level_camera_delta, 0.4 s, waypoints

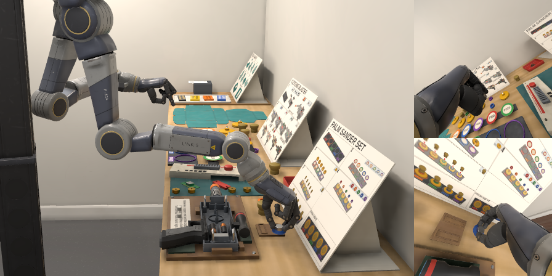R 192 575 1234, 1 100 0, 99 -1 -12, 14, tips 15 32 124, 23 61 125, 6 61 125, -10 40 59, -21 40 54. L -120 394 1858, 64 77 2, -77 64 -2, 0, tips 21 -44 80, 17 -47 124, 6 -44 74, -10 -40 66, -22 -39 59. Base. Camera 614, 0 27 96, 100 -1 0

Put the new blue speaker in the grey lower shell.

R436447544500491501486t500514496i499494498m499492497r500501498l500501498 L500500500t500500501i499499501m500500500r500500500l500500500 B500500500
